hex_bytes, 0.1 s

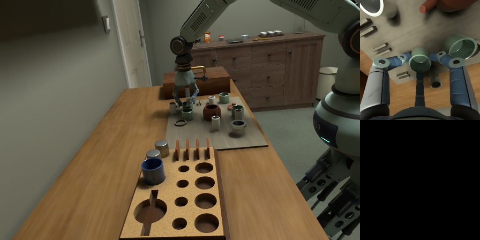R -9 389 1027, 0 100 1, -80 0 -60, 44, tips 0 -30 147, 26 15 146, -26 15 147. Base. Camera 437, -4 41 91, 99 11 0

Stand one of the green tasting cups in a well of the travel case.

80D80D794800800800CFD8008267FF7E37F27FD82B7F17F1800800800
